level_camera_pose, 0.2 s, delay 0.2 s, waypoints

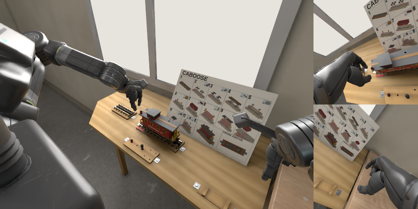R 286 388 265, 0 100 0, 64 0 77, 41, tips 15 8 124, 15 85 125, 7 43 74, -10 40 66, -22 39 60. L -103 414 600, 0 100 3, -35 3 -94, 12, tips 15 -28 124, 15 -66 126, 6 -44 74, -10 -40 66, -21 -39 59. Base. Camera 586, -2 56 82, 100 3 0
R572597316500600500564500577041t500500500i500500500m500500500r500500500l500500500 L474604400500600503465503406012t500500500i500500500m500500500r500500500l500500500 B500500500

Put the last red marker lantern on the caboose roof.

R572597316501600500565500576041t499500500r500500499l500500499 L470615391500600501411501454011i499500499m500500499 B500501500
